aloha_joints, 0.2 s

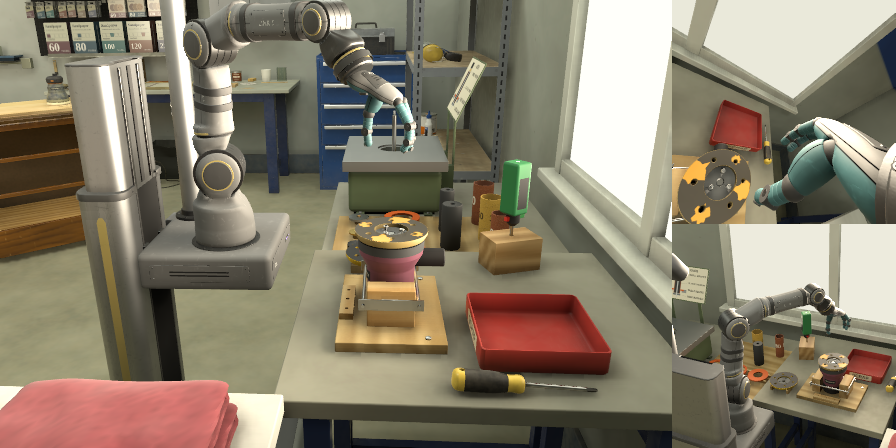R joints -9 -4 -47 92 -1 52 -2, 411 -272 318, 3 -2 -100, 80 -59 4, 64, tips 13 1 104, 17 78 105, 3 78 106. Torso joints 440. Base. Camera 397 -1211 521, -7 94 -34, 100 7 -2
[-0.152, -0.068, -0.818, 1.602, -0.021, 0.905, -0.036, 0.80, 0.013, 0.001, 0.104, 0.017, 0.078, 0.105, 0.003, 0.078, 0.106, 0.440, 0.000, 0.000, 0.000]

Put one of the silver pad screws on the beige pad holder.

[-0.156, -0.067, -0.822, 1.609, -0.019, 0.898, -0.037, 0.80, 0.013, 0.001, 0.104, 0.017, 0.078, 0.105, 0.003, 0.078, 0.106, 0.414, 0.000, 0.000, 0.000]
